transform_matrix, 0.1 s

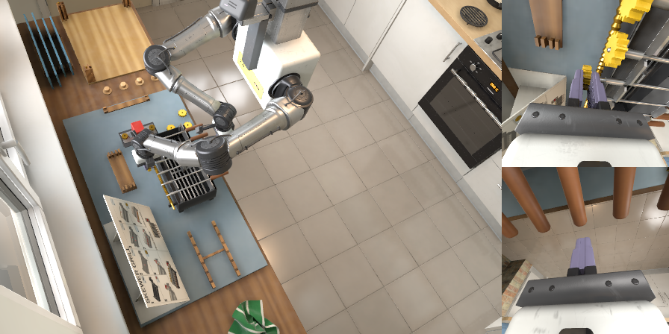R 235 91 986, 0 0 -100, 0 -100 0, 0. L 560 91 987, 0 0 -100, -100 0 0, 11. Base. Camera 757 857 2454, -34 -35 -87, -87 46 16
right matrix: 1.000 -0.003 -0.001 0.235 -0.003 -1.000 0.000 0.091 -0.001 0.000 -1.000 0.986; gripper: 0.000
left matrix: 0.000 -1.000 0.001 0.560 -1.000 0.000 0.002 0.091 -0.002 -0.001 -1.000 0.987; gripper: 0.011
base: 0.000 0.000 0.000

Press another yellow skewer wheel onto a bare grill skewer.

right matrix: 1.000 -0.002 0.002 0.242 -0.002 -1.000 0.002 0.091 0.001 -0.002 -1.000 0.972; gripper: 0.001
left matrix: -0.001 -1.000 0.002 0.560 -1.000 0.001 0.002 0.091 -0.002 -0.002 -1.000 0.987; gripper: 0.000
